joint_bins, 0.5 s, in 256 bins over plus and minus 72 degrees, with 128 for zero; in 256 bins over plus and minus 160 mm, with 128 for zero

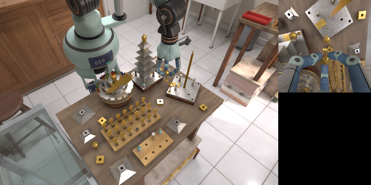R joints -19 24 105 -2 41 53, 445 163 160, 2 3 -100, 85 -53 1, 18, tips 0 -15 146, 15 9 146, -16 9 146. Torso joints 272. Base. Camera 856 -201 655, -57 31 -76, 51 86 -3

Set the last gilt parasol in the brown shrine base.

106 135 130 120 122 157 6 128 128 128 128 128 128 128 128 128 128 128 128 128
